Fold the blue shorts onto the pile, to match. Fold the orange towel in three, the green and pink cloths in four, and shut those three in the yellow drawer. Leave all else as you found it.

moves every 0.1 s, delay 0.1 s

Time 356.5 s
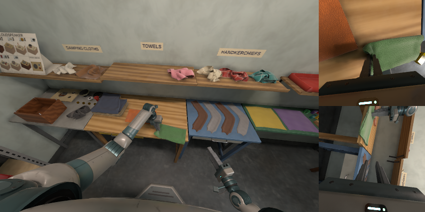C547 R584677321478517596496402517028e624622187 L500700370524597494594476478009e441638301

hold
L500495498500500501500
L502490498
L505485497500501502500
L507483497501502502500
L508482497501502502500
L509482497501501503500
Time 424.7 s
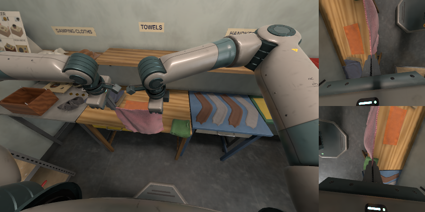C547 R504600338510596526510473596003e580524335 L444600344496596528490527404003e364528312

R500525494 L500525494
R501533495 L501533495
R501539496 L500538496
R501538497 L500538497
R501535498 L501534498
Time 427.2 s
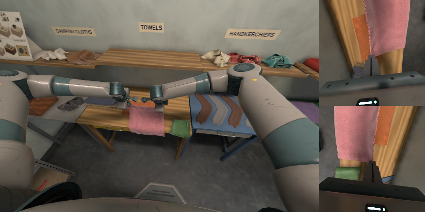C547 R508641381512588545509454588003e579552337 L448641388498589546491546412003e375551325

R503518526505500500500e494514500 L504517527505500500500
R504517526505500500500 L504517526505500500500
R503517524504500500500 L503517524505500500500
R504516523504500500500 L503516522
R503512515 L502511516503500500500
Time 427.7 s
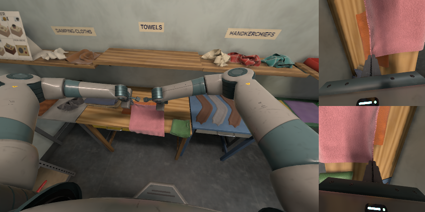C547 R509649393512586550509449586003e577557337 L449649399498586552491551415003e381557329

R502506508
hold
R500499499501500500500
L501498499501500500500
R501499499501500500500 L501499499
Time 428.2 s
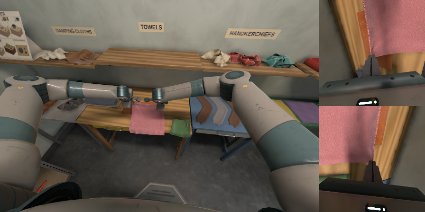C547 R510650395512585551509448585003e576559337 L449650402498585553491552415003e382559329

hold
R501499499501500500500
hold
R501498499
hold
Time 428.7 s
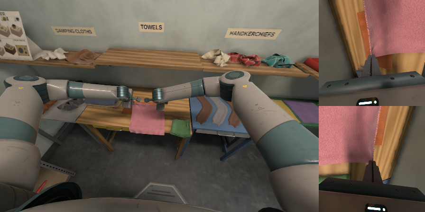C547 R510650395512585552509447584003e576559337 L449651402498585553491553415003e382559329

hold
hold
R501498500
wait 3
R501505504501500500500 L503504511501500500500
R502510508502500500500 L505510522502500500500
R503513509 L506513527503500500500
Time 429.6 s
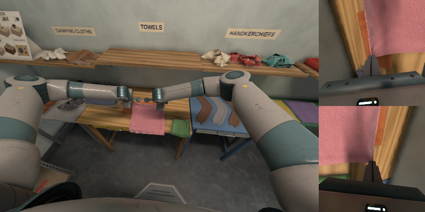C547 R510651396512585552509447584003e576560337 L450651403498585553491553416003e383560331

R504512508503500500500 L505511523
R503508504503500500500 L504507515503500499500
R501503500504500500500 L502502507504500499500
R500497494506500499500 L500497495506500499500e496503497
R499492487509500499500 L499492484509500499500
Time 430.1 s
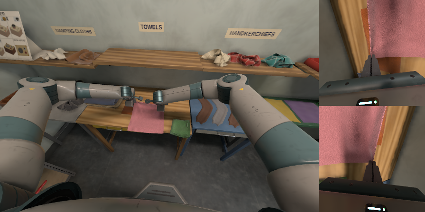C547 R510655399512583554509445583003e575563336 L451655410498583555492555417003e386563332

R499488479511500499500 L498488472512500499500
R499485474513500499500e502498500 L498485465513500499500
R498486472513500499500 L498486463513500499500
R498488473513500498500 L497487465513500499500
R498490475513500498500 L497490468513500499500
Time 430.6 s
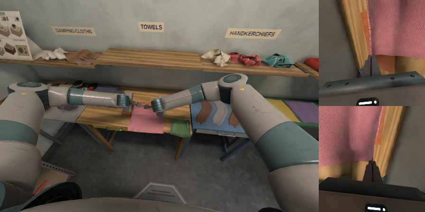C547 R510650391513573567508432573003e576562337 L450651400500574568492568427003e377566325

R498492476513500498500 L498492470513500499500
R498494476513500499500 L498493471513500499500
R499495478512500499500 L498494473513500499500
R500497483509500499500 L499496480
R500497490 L500497489506500499500
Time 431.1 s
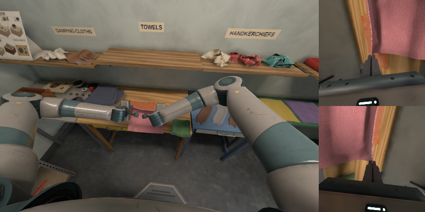C547 R509648382514562577506422562003e574566337 L449649389501562578493578438003e373572319

hold
L501499498
hold
hold
hold
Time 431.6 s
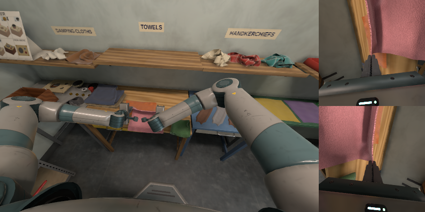C547 R509648380515559580506419558003e572567336 L449648387501559581494581442003e372574318

hold
R501500499
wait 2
Re502508498
R500499499e510523494
Re518537489
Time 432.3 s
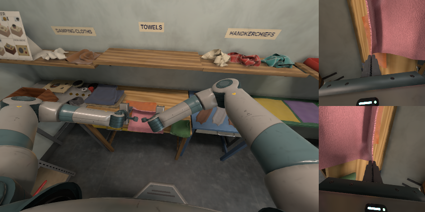C547 R509648380515559580506419559003e573568336 L449648387501559581494581442003e372574318

R501499499e521549484
Re521554480
Re518555477
Re514555475
Re510554473
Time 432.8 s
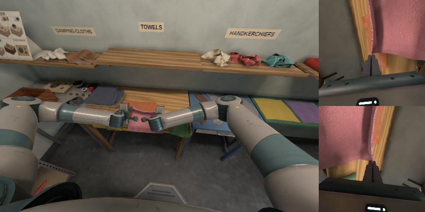C547 R508648380515559579506420559003e580585331 L449648387501559581494581442003e372574318

Re507553471
Re503552469
Re500551468
Re496550466
Re493548465
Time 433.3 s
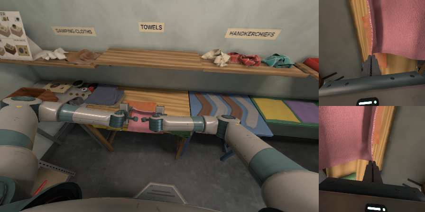C547 R508648380515559579506420559003e583605319 L449648387501559581494581442003e372574318

Re489546463
Re486544462
R501499499e482543461
Re479541460
Re475539459
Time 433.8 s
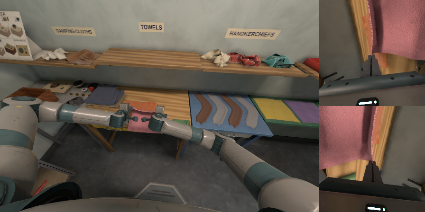C547 R508648380515559579506420559003e579624305 L449648387501559581494581442003e372574318

Re472536459
Re469533458
Re466530458
Re462527457
Re459524457
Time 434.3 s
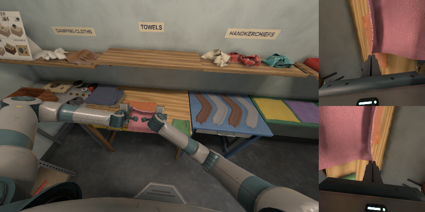C547 R508648380515559579506420559003e569638289 L449648387501559581494581442003e372574318

Re455520457
R502500496502501500500e460517459 L500500496501500500500
R502502487505501499500e476515461 L500502487504500500500
R501505479508501499500 L500504478507500499500
R501506474510500499500 L500506472509500499500e497518490
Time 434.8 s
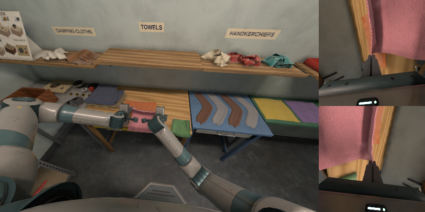C547 R509649379515558580506418558003e554646272 L449649385501557582494582443003e372575318

R500508473510500499500 L499507470510500499500
R500509474510500499500 L499508471510500499500
R499510474510500499500 L498510472510500499500
R499511475510500499500 L498511473510500499500
R498511476509500499500 L498511474509500499500
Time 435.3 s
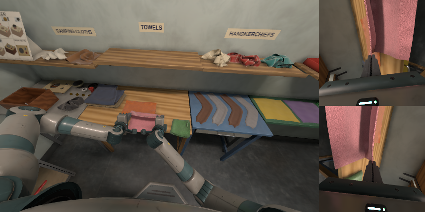C547 R508652369516546587505411546003e557651259 L448652374502547588495588453003e371583313

R498513477509500499500 L499512475509500499500
R498513478509500499500 L499513476509500499500e504522490
R499514479509500499500 L499514477509500499500
R499514480508499499500 L499513479509500500500
R499513481507499499500 L499513480508500500500
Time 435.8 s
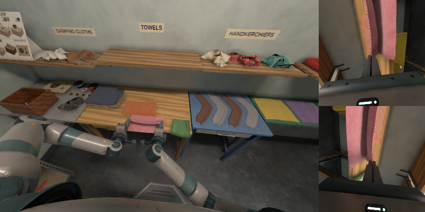C547 R508658360517535592504407535003e561653248 L447658365503536593497593464003e371592308

R499514482507500499500 L499513481507500500500
R499513483506500500500 L499513482506500499500
R499514484506500500500 L499513483505500499500
R499513486506500500500 L499513485505500499500
R500511488505500500500 L499512487505500500500
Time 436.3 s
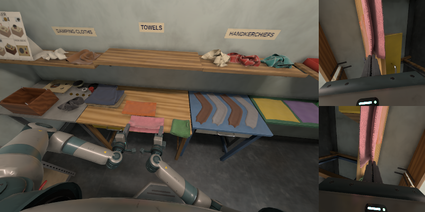C547 R507664354517527595503404527003e564654241 L446664358503528596497596472003e373600304

R500508492
R500503495 L500503495
hold
hold
hold
R501496500500500500513 L501496500500500500513e501497504
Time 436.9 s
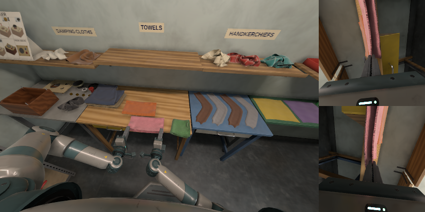C547 R507666352517524596503403524003e565654238 L446666356503524597497597476003e374604302

R501494501500500500523 L501493500500500500523
R501492501 L501491501
R501491501 L500492501
R503493499 L497494500
R505495497 L494496499
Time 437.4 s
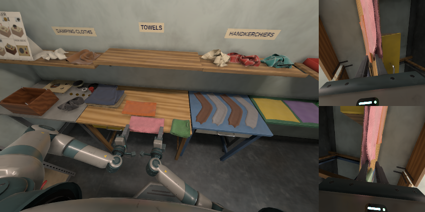C547 R507664352517525595503403525026e565654238 L446664356503524597497597476026e374602303

R509498493 L489497497
R512499490 L485498495
R514499488 L483499495
R514499487e515500492 L485498495500499499503
R513499485 L490496495497497497500
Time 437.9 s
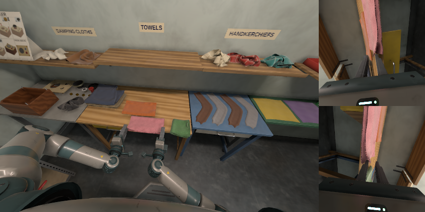C547 R510663349517525596503403524026e569654235 L441664355503524597497597476027e369600300

R513498484501500500503 L494493495494494494500
R512497481 L497489496491491492500
R511496479 L499485496490489491503e498492505
R510496477 L499482497490489491500e499490507
R510496477 L499481497489489491500
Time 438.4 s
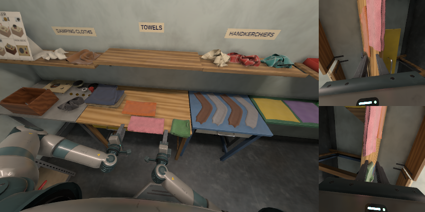C547 R515663344516524596503403524029e574654231 L438661354497532595507595468032e367597300

R511496478 L499482498489489491500
R512497480500500500503 L500484498489489491504
R513497483501500500500 L501487499489488491500
R514498485502499500500 L502489500489487490500
R516499487503499500500 L503490502489487490500
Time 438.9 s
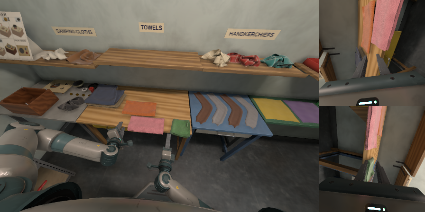C547 R519662336516524596503403524032e578653224 L438655354488547587524587457036e367594303

R518499488504498500500 L503491503488487489500
R519499488504499500500e526494493 L504492505488488489500
R520499488504498500504e527493493 L504493506488488489503
R520500488504498500500e526493493 L505493507488488490500
R521500489504498500503e526493492 L505494507488487490500
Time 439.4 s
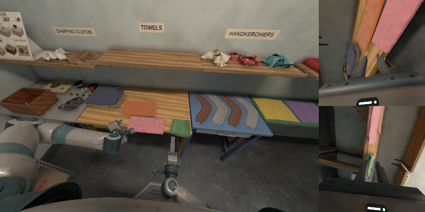C547 R525662331514520597502402520034e587651220 L439652355482563576545574450039e368591306

R519499490504498500500e524492493 L506494508488487490500
R518498491504499500500e522492494 L507494508488487489500
R516499492504499500500 L507495509488487489500
R514500493504499500503 L507496509488487489503
R511500494504498500500 L506497508488487489500
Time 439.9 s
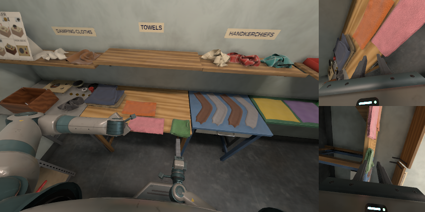C547 R532661327512515598502401515037e597648217 L440650359480577561563558448039e370588311

R507500496503498500500 L506497508488488489500
R504499497 L505497507488488489500
L505498507488488489500
R501499499501500500500 L505500506487487489500
L506501506488487489503e502493506
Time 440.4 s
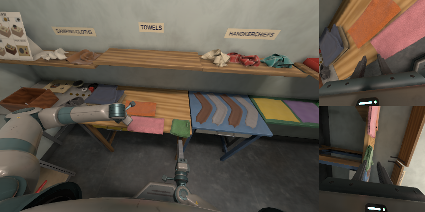C547 R535662326510511599501401511040e601646216 L442649362483588544579539453042e371585314

L506502506488487489500
L506503507488488489500
L506504507488488489500
L506505507488488489500
L506506506488487489500
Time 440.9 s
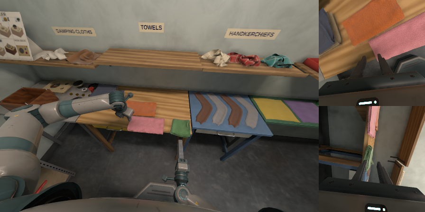C547 R535662326510510599501401510040e601646216 L444651365491596526591518463045e372583315

L506507506488487489500
L506508506488487489500
L505508507488487489500
L505509507488487489500
L505509506489488490500
